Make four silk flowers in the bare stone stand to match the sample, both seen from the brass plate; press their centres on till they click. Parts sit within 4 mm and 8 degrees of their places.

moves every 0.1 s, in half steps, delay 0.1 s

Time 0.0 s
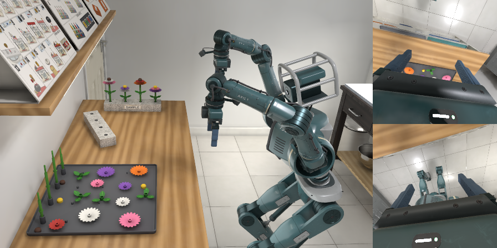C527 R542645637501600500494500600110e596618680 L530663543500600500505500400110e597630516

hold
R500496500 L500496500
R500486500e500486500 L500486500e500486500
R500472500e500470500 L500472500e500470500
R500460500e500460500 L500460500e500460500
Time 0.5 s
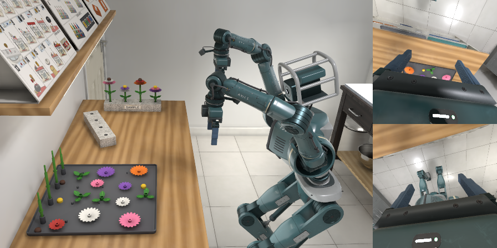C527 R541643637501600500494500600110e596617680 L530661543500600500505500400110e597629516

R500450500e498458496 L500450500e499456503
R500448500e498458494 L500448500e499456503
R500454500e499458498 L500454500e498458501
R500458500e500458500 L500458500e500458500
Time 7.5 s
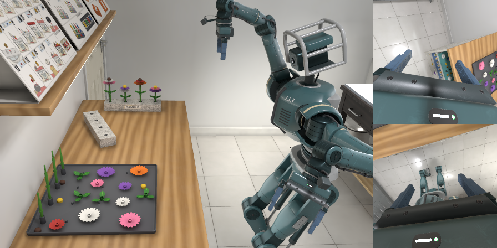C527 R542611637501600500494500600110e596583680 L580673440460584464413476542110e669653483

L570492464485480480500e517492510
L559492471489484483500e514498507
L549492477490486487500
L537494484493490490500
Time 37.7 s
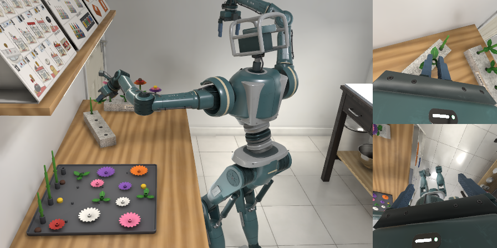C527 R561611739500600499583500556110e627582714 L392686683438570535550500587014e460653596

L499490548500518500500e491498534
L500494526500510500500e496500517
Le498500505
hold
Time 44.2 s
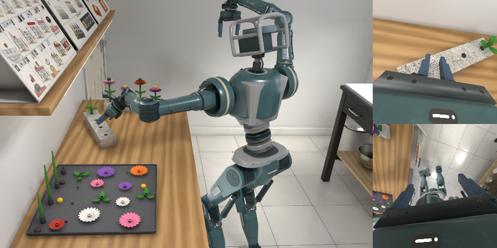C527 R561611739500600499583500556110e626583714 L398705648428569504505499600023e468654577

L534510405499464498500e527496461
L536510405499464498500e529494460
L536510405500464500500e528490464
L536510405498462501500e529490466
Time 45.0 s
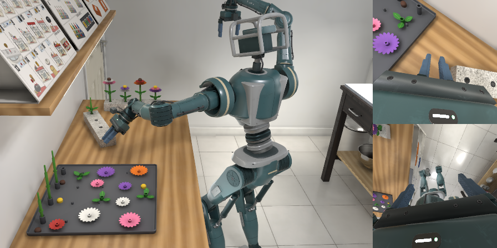C527 R561611739500600499583500556110e626583714 L413709607437570466452500588020e481649561

L536508405499464498500
L535508407499464498500e536496472
L533508414500466500500
L528506432500472500500
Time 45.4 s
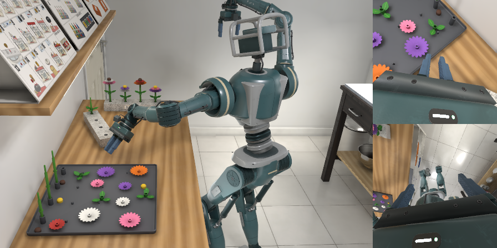C527 R561611739500600499583500556110e626583714 L420711586449570451431500572020e489647555

L520504450498480501500
L509502475498490501500
hold
L500500500
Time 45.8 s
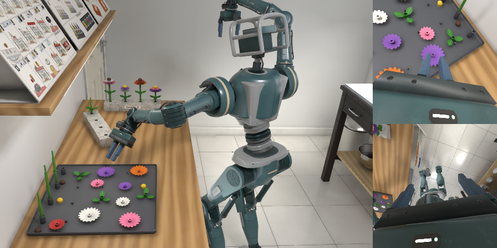C527 R561611739500600499583500556110e626583714 L425712575456570443421500561020e493646552

hold
L499502498
L492512490
L485526480
L480536474
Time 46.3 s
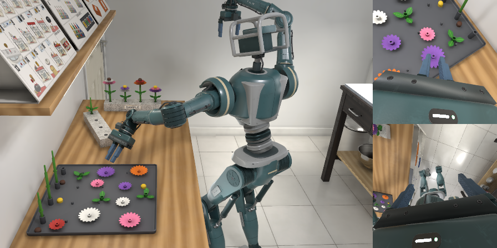C527 R561611739500600499583500556110e626583714 L424714574456570443421500561020e493646552

L479542472
L488538481
L494530492
hold
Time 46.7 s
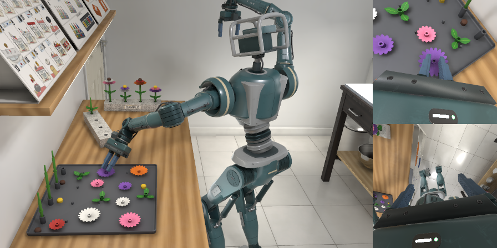C527 R561611739500600499583500556110e626583714 L420722569456570443421500561020e491646553

L500504500
hold
L500500500501500497479
hold
L500500500500500500500
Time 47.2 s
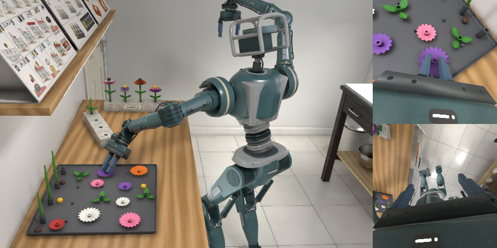C527 R561611739500600499583500556110e626583714 L420723569457570443421500561016e490646554

hold
L500490500
L500472500
L498462510500504500500e515502489
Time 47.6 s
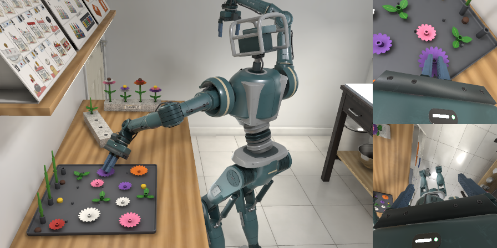C527 R561611739500600499583500556110e626583714 L420723569457570443421500561012e490646554

L494462526500510500500
L487464551500516500500
L479466578500524500500
L474468598500530500500
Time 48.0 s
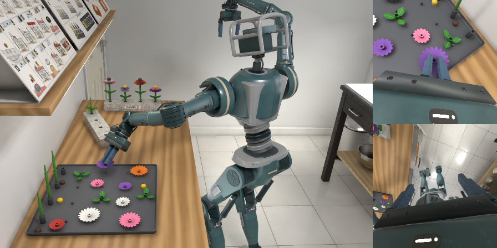C527 R561611739500600499583500556110e626583714 L419714575453570447425500566012e491646553

L473470605500532500500
L474472604500532500500
L474474604500534500500e466516527
L473474605501534502500e464518533
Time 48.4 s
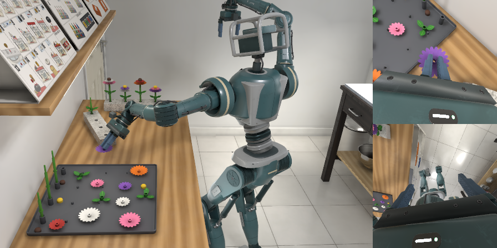C527 R561611739500600499583500556110e626583714 L413708596442570458442501581012e484647558

L473474605501532502500e463516535
L473474605500532500500
L473474607500534500500
L474474604500534500500
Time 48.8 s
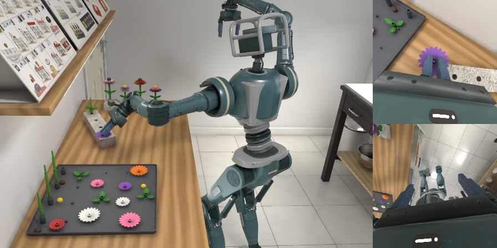C527 R561611739500600499583500556110e626583714 L408702619434570474464501593012e476651566

L474474604500534500500
L473474607500532500500
L473476607501532502500
L474476604503532501500
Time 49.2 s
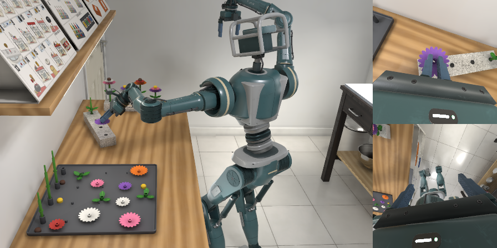C527 R561611739500600499583500556110e626583714 L402696642429570491488501599012e468653577

L474474604502534499500
L475472606500534500500
L475474606501532502500
L474476604501532502500e477498564
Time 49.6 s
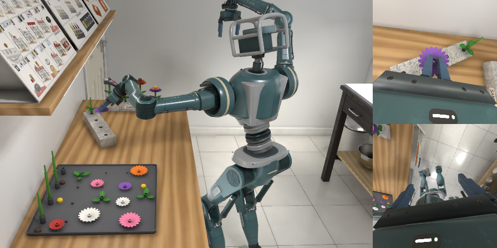C527 R561611739500600499583500556110e626583714 L397691665430570509512500599012e462655589

L474476604500532500500
L479476589500528500500
L485484567500522500500
L489488541501514502500
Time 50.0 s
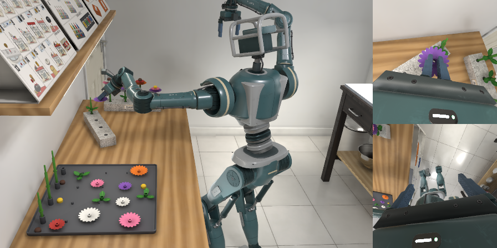C527 R561611739500600499583500556110e626583714 L392686686433570524534500594012e458654603

hold
hold
hold
L500502500
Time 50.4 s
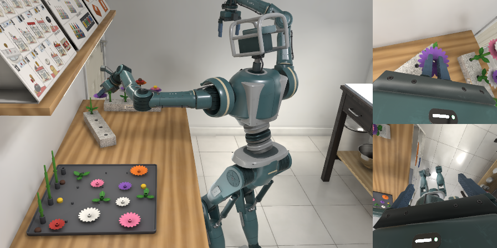C527 R561611739500600499583500556110e626583714 L391684691434570528540500592012e458654607

hold
hold
L500502500
hold
hold
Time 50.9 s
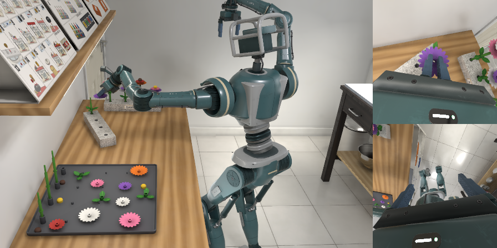C527 R561611739500600499583500556110e626583714 L391685691434570528540500592012e458654607

hold
L482500508
L461498516
L447498524
L443500524
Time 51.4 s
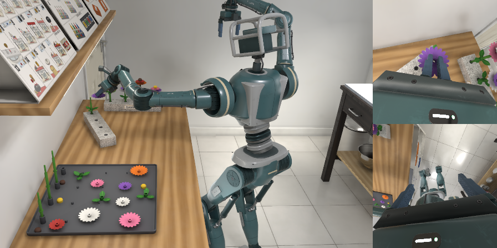C527 R561611739500600499583500556110e626583714 L387685693434570528540500592012e457655611

L450504521
L461506516
L478512509
L492518501
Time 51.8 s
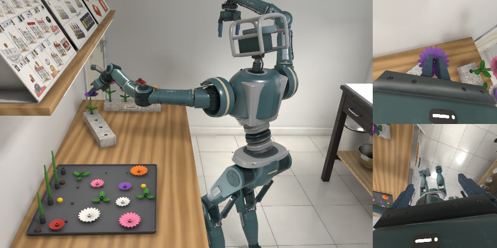C527 R561611739500600499583500556110e626583714 L376685698434570528540500592012e457655622

L499528498
L499534498502500499500
L500538500
L500538500
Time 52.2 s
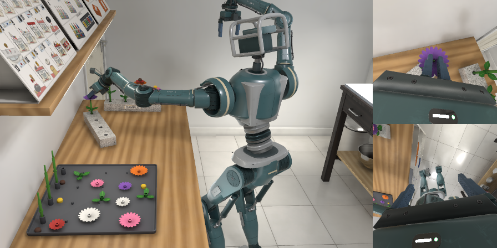C527 R561611739500600499583500556110e626583714 L375691698434570529540500592012e457657623

L500524500
hold
hold
hold
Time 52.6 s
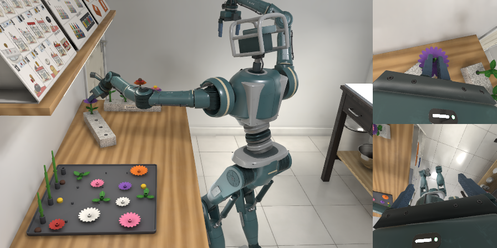C527 R561611739500600499583500556110e626583714 L375695698434569529540499592012e457659622

L500504500497500499510
L500504500497500499507
L500502500500500500500
hold
